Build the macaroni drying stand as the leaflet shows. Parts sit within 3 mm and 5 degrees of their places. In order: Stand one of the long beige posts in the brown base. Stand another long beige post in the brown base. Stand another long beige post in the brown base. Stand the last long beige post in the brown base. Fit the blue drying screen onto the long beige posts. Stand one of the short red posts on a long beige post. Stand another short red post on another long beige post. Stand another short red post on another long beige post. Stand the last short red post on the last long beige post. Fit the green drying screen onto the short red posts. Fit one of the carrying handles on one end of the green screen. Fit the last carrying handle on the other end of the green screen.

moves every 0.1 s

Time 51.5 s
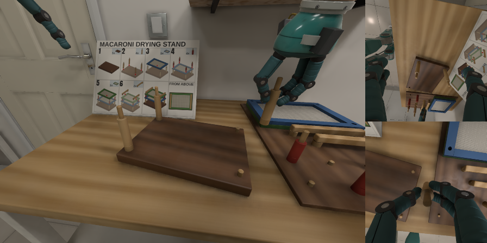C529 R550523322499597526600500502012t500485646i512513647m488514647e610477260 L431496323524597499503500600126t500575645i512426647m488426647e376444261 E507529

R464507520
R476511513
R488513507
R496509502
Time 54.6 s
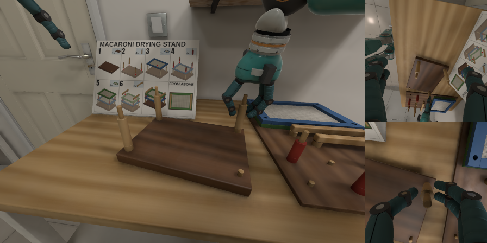C529 R541536331500597525600499501028t500477646i512522647m488522647e597483268 L431496323525597499503500600126t500575645i512426647m488426647e376444261 E507529

R500488500
R500474500
R500460496500501500500
R499451492500502500500
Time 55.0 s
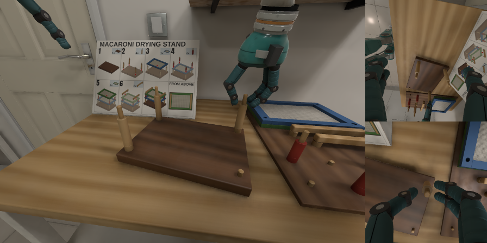C529 R541525330500597525600499501028t500477646i512522647m488522647e598478269 L431496323525597499503500600126t500575645i512426647m488426647e376444261 E507529

R500448489500502500500
R503449487500502500500
R516458483500503500500
R530470479500503500500
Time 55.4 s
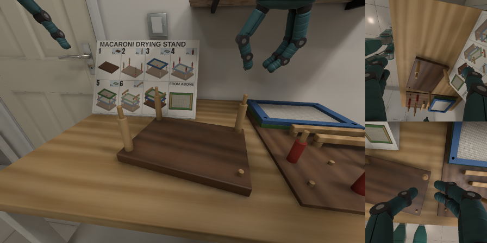C529 R544504324501596526600499497028t500477646i512522647m488522647e602467267 L431496323525597499503500600126t500575645i512426647m488426647e376444261 E507529

R542488478500503500500
R547504480500503500500
R549514482500503500500
R549517482500502500500
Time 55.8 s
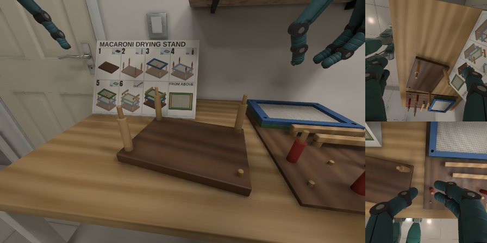C529 R563503315503596527600499493028t500477646i512522647m488522647e617466254 L431496323525597499503500600126t500575645i512426647m488426647e376444261 E507529

R549519482500502500500
R548519482500502500500
R548519482500502500500
R548519483501502500500
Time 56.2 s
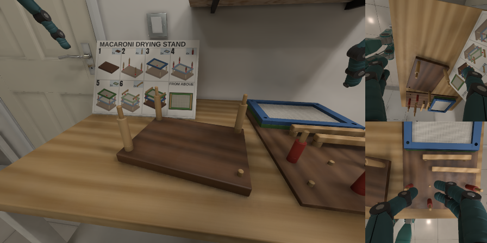C529 R584512307503596527599500490028t500477646i512522647m488522647e630466235 L431496323525597499503500600126t500575645i512426647m488426647e376444261 E507529

R545520484501502500500
R540519486500502500500
R529517489500502500500
R517514494
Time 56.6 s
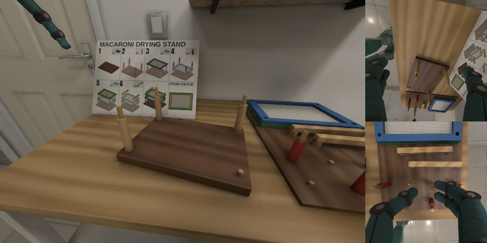C529 R601520300504596528599500487028t500477646i512522647m488522647e635463219 L431496323525597499503500600126t500575645i512426647m488426647e376444261 E507529

R508508497
hold
hold
hold
